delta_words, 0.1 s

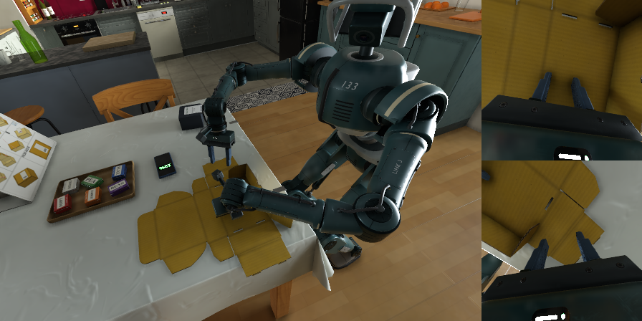R -129 574 662, -5 98 -18, -94 1 34, 55. L -89 614 469, -17 88 45, 94 1 33, 40. Base. Camera 1392, -6 66 75, 100 9 0

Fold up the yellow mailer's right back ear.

R left 16 down 2 near 4 tipaway 2 cw 9 tipright 1 open 2 L right 3 down 18 away 1 tipnear 1 tipright 1 open 1 B500500500
